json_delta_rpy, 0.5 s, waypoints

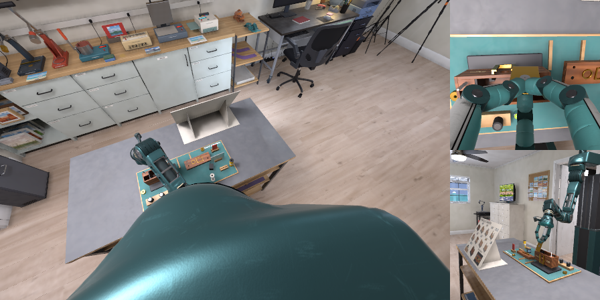R 526 183 179, 26 -8 -96, -43 -90 -4, 0, tips 0 -7 152, 7 4 152, -9 5 153. Base. Camera 93 -23 858, 46 -18 -87, -35 -94 0

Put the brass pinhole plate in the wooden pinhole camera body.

{"arm": {"position": {"x": -6.0, "y": 32.0, "z": 0.3}, "rotation": {"roll": -7.8, "pitch": 17.3, "yaw": -2.6}, "thumb": {"thumb_x": 0.0, "thumb_y": 8.8, "thumb_z": -4.4}, "index": {"index_x": -11.1, "index_y": -7.1, "index_z": -7.1}, "middle": {"middle_x": 14.0, "middle_y": -8.0, "middle_z": -8.4}}}
